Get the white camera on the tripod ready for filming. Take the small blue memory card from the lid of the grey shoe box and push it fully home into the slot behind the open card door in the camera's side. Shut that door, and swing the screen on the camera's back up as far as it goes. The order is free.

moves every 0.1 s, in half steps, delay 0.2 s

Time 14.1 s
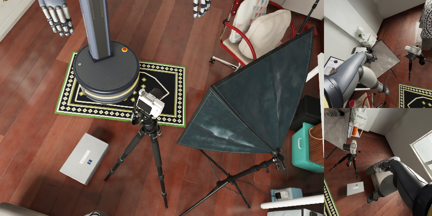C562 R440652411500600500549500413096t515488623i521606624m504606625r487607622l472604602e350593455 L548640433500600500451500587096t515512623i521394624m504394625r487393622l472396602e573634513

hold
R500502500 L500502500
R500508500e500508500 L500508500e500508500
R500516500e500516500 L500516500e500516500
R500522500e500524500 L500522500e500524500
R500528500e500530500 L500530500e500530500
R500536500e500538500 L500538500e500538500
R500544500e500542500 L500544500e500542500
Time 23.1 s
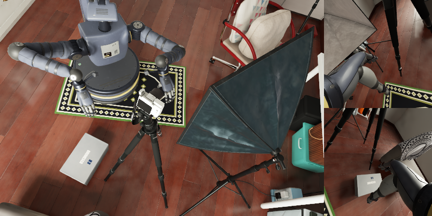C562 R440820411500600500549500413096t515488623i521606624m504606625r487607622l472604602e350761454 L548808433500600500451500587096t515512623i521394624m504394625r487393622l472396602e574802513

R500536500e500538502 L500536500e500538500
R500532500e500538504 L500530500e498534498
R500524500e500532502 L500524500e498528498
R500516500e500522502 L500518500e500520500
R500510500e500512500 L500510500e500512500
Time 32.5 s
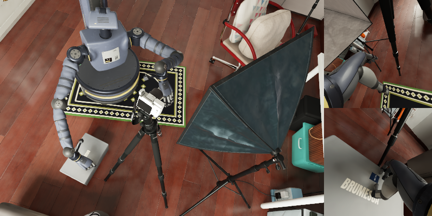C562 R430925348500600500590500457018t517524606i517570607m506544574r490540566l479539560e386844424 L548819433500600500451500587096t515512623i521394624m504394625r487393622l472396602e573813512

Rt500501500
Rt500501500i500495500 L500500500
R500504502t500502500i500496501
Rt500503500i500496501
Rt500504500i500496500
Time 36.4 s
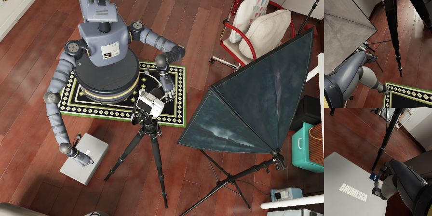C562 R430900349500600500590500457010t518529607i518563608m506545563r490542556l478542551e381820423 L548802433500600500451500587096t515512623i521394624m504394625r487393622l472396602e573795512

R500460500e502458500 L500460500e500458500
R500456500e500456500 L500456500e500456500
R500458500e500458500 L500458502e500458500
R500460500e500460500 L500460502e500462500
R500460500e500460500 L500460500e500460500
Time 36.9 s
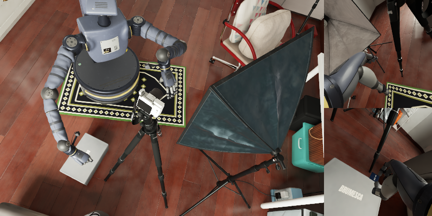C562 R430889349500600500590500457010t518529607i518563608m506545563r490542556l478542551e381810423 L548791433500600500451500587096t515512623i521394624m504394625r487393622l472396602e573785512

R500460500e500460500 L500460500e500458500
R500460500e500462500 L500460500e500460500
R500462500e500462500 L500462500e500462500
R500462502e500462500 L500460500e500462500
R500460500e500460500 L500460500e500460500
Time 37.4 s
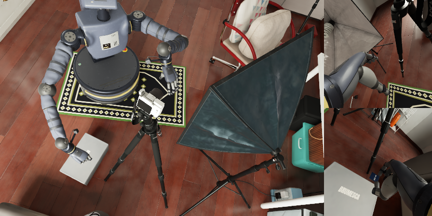C562 R430877348500600500590500457010t518529607i518563608m506545563r490542556l478542551e381797423 L548779433500600500451500587096t515512623i521394624m504394625r487393622l472396602e573772512

R500460500e500462500 L500462500e500462500
R500460500t499508496i502490495r500501500e500462500 L500462500e500462500
R498462502e500460500 L500460500e500460500
R500460500e502460500 L500460500e500460500
R500456500e502458500 L500458500e500458500
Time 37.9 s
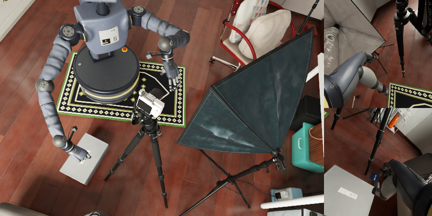C562 R430868349500600500590500457010t518529607i518563608m506545563r490542556l478542551e380789423 L548769433500600500451500587096t515512623i521394624m504394625r487393622l472396602e573763512

R500454500e500454500 L500454502e500456500
R500454500e500454500 L500454502e500454500
R500454500e500454500 L500454500e500454500
R500454500e500454500 L500454500e500454500
R500454500e500456500 L500456500e500456500
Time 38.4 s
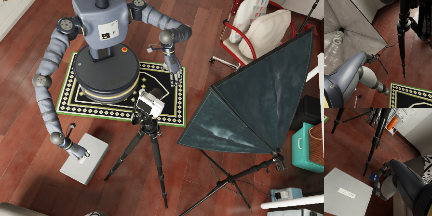C562 R430855349500600500590500457010t517529607i518563608m506545563r490543556l478542551e381774423 L548756433500600500451500587096t515512623i521394624m504394625r487393622l472396602e573749512

R500456500e500456500 L500456500e500456500
R500458500e500458500 L500458500e500458500
R500458500e500460500 L500458500e500458500
R500458500e500458500 L500458500e500458500
R500460500e500458500 L500458500e500460500
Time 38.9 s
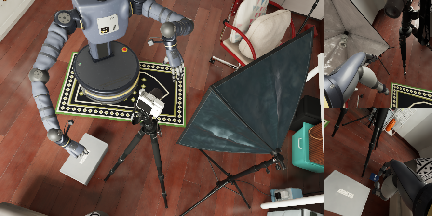C562 R430844348500600500590500457010t517529607i518563608m506545563r490543556l478542551e380765423 L548745433500600500451500587096t515512623i521394624m504394625r487393622l472396602e573739512

R500462500e500462500 L500462502e500462500
R500462500e500462500 L500462502e500462500
R500464500e500464500 L500464500e500464500
R500464500e500466500 L500464500e500464500
R500464502e500464500 L500464500e500464500
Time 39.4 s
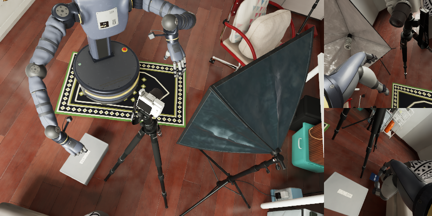C562 R430832348500600500590500457010t517529607i518563608m506545563r490543556l478542551e381752423 L548733433500600500451500587096t515512623i521394624m504394625r487393622l472396602e573727512

R500462500e502460500 L500462500e500462500
R500462500e502462500 L500462500e500462500
R500466500e504466500 L500468500e502464502
R500474500e506470501 L500474500e502468504
R500480500e504478500 L500480500e502478502
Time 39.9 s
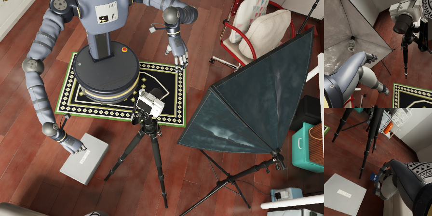C562 R430823348500600500590500457010t517529607i518563608m506545563r490543556l478542551e381744423 L548724433500600500451500587096t515512623i521394624m504394625r487393622l472396602e573718512

R502486500e500486502 L500486500e502488500
Re500492500
hold
R500498500
hold
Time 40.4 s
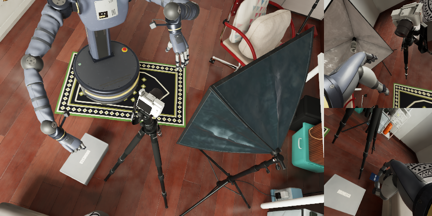C562 R430819349500600500590500457010t517529607i518563608m506545563r490543556l478542551e382738423 L548720433500600500451500587096t515512623i521394624m504394625r487393622l472396602e573713512

hold
R504490502496498500500
R509478507492494499500 L500500498500500502500
R519460514484488499500 L501502494499498506500
R526448518476482500500 L501502492499498508500
R532440523474478500500 L501502490499498508500
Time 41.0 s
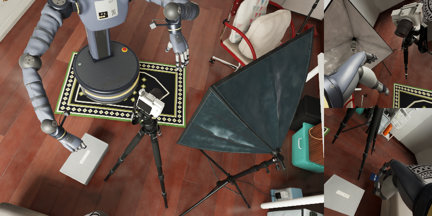C562 R431816349500600497591499459010t517529607i518563608m506545563r490543556l478542551e379737424 L548720433499600500451500587096t515512623i521394624m504394625r487393622l472396602e573713512

R534436525472476500500 L501502490499498508500
R534434523470476497500 L499504488499498508500
R532434523470478497500 L499504488497498508500
R532436523472478500500 L501504488497498508500
R534436523472476500500 L501502490499496508500
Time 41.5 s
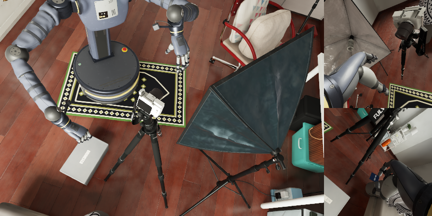C562 R440800354504596472597490479010t517529607i518563608m506545563r490543556l478542551e367728427 L548721430492600499450496586096t515512623i521394624m504394625r487393622l472396602e573715511

R534436523472476500500 L501504490499496508500
R532438523472476500500 L501504490499498510500
R532436521470476497500 L501504490499498510500
R532436521470478497500 L499502488499498508500
R532438521472478500500 L499502488499498508500
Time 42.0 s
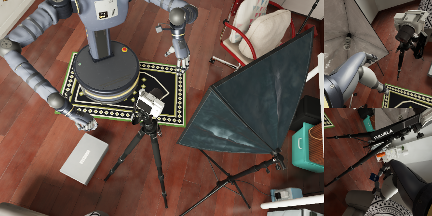C562 R449782359514585449599487504010t517529607i518563608m506545563r490543556l478542551e361722430 L547722427484599498448493585096t515512623i521394624m504394625r487393622l472396602e572716510

R532438523472476500500 L499504488499498508500
R532438521472476500500 L501504490497496508500
R532438521472476498500 L501504490497496508500
R534438521470476497500 L501504488499498508500
R532438521470476499500 L499504488499498508500
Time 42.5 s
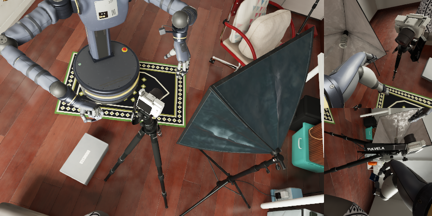C562 R458765365528568432595490529010t517529607i518563608m506545563r490543556l478542551e358719432 L547723423476597496447490584096t515512623i521394624m504394625r487393622l472396602e571718509

R532438521472478500500 L501504490499498510500
R532438521472478500500t501507497 L501504490499498510500
R532438519470476499500 L499504490499498508500
R532438519470476497500 L499504488499496508500
R532440519472476498500 L499504488499496508500
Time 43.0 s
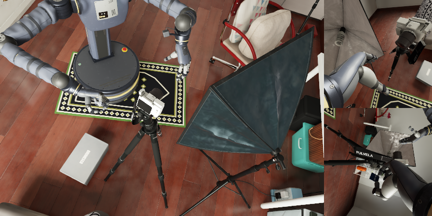C562 R468747370544548424586500551010t517529607i518563608m506545563r490543556l478542551e357719432 L547724420468595495446486583096t515512623i521394624m504394625r487393622l472396602e570719508

R532438519472476500500 L501504488499498508500
R531438517470476499500 L501504490497498508500
R533438517470478499500 L501504490497498508500
R533438517470478499500 L501504490499498508500
R533438517470476497500 L501504488499498510500
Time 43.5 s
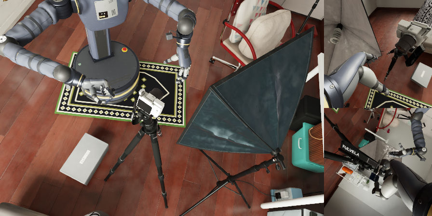C562 R478727376564523427571517568010t518529608i518563608m506545563r490543556l478542551e362719429 L547725417460592493445483582096t515512623i521394624m504394625r487393622l472396602e569721506

R531440517472476498500e523490486 L499504488499498510500
R533440515472478500500e529486485 L499504488499496508500
R537446513476482500500e536494483 L499504490499496508500
R541460512482486500500e542494480 L501504490499498508500
R546474506488492499500e540494483 L501504490499498508500
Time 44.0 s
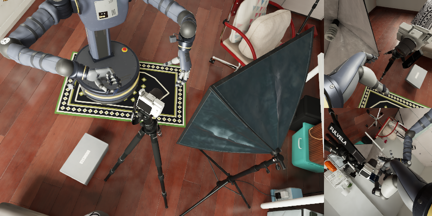C562 R487710381578504438557536574010t518529608i518563608m506545563r490543556l478542551e370717425 L546726413453588491445479580096t515512623i521394624m504394625r487393622l472396602e568722505

R550484502e544490484 L501504490499498508500
R554492503 L501504490499498508500
R554494503500500500500 L499504490497498508500
R554494503 L499502492497498506500
R552494501
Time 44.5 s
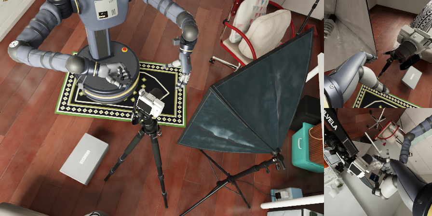C562 R501705382582500442553541574010t518529608i518563608m506545563r490543556l478542551e382715420 L546727410447584489445475580096t515512623i521394624m504394625r487393622l472396602e567724504

R550494502 L500500500
R546494502
R534496501 L500500500
R522498500
hold
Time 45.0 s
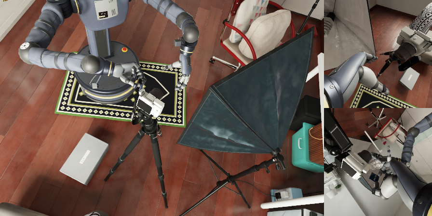C562 R514703383582500442553541574010t518529608i518563608m506545563r490543556l478542551e391713418 L546727410445583488445475579096t515512623i521394624m504394625r487393622l472396602e567724504

hold
hold
hold
R500506498t500508496i502491496
R500512496500498500500
R501514494
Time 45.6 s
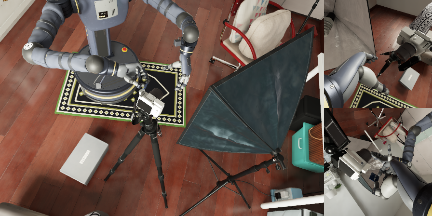C562 R516703383582499442553541574010t518529608i518563608m506545563r490543556l478542551e394712418 L546727410445583488445475579096t515512623i521394624m504394625r487393622l472396602e567724503

R501514494500498502500
R500512496
R500512498
R498510498
R498508498
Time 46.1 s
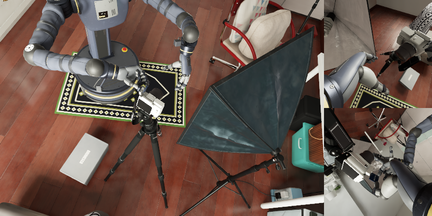C562 R517706382582500443551541575010t517529607i519563608m506545563r490543556l478542551e395715418 L546727410445583488445475579096t515512623i521394624m504394625r487393622l472396602e567724503

hold
hold
R500500500
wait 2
R500500500
R500502500
hold
R500502500
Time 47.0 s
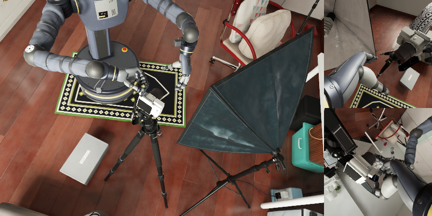C562 R516708381582500443551541575010t517529607i519563608m506545563r490543556l478542551e394716418 L546727410445583488445475579096t515512623i521394624m504394625r487393622l472396602e567724503

R500502500
R498502500
R498502500
R500502500
R500504500
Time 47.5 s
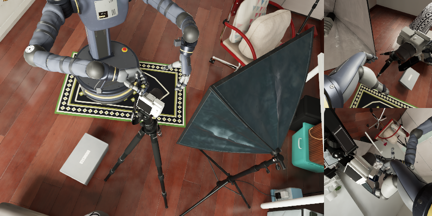C562 R516709381582500443551541575010t517529607i519563608m506545563r490543556l478542551e394716418 L546727410445583488445475579096t515512623i521394624m504394625r487393622l472396602e567724503

hold
R498502498
R500502500
R500502500
hold
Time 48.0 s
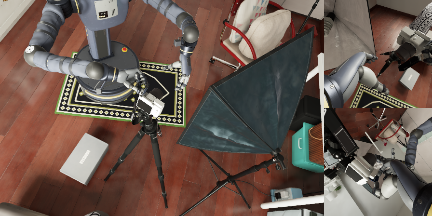C562 R516710381582500443551541575010t517529607i519563608m506545563r490543556l478542551e394717418 L546727410445583488445475579096t515512623i521394624m504394625r487393622l472396602e567724503

hold
R500500502502500498500
R502502502507500495500
R502502502511500493500t501509495i500492496
R502500502511500493500
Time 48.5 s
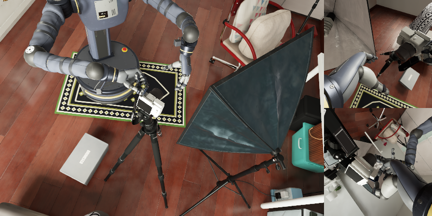C562 R516710381582500443552539576010t517529607i519563608m506545563r490543556l478542551e394718418 L546727410445583488445475579096t515512623i521394624m504394625r487393622l472396602e567724503

R500498500511500493500
R498500500511500491500
R498502500509500493500
R498504498508500495500
R498504498506500497500
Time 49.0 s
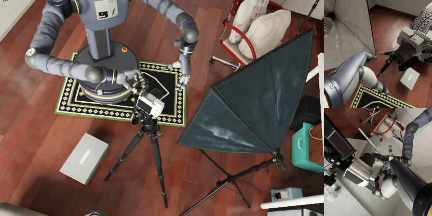C562 R516710381582500443555528579010t517529607i518563608m506545563r490543556l478542551e394720418 L546727410445583488445475579096t515512623i521394624m504394625r487393622l472396602e567724503

R498504498504500496500
R500504498
hold
hold
hold
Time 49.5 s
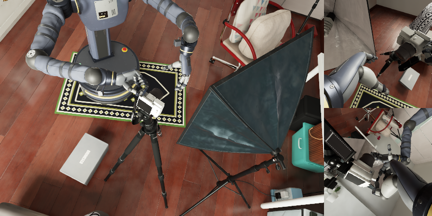C562 R516711380582500443555523580010t517529607i518563608m506545563r490543556l478542551e394723418 L546727410445583488445475579096t515512623i521394624m504394625r487393622l472396602e567724503

Rt501504498i501496498
Rt501500500i500499500
Rt500498500i500502500
R500500500t500497500i500503500
Rt499495500i499505500
Ri499505500m500499505r500499502l500499501
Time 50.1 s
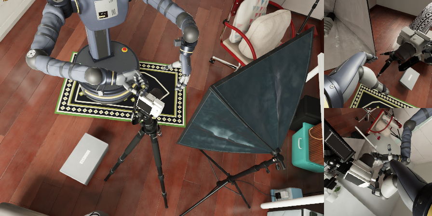C562 R516711380582500443555523580012t518527607i518564608m506545563r490543556l478542551e394723418 L546727410445583488445475579096t515512623i521394624m504394625r487393622l472396602e567724503

Rt499498499m500500506r500498506l501498505
Rt500500499m500500507r500499504l500498504
Rm500500506r500499503l501499506
Rm500499505r500498504
Rl501500504
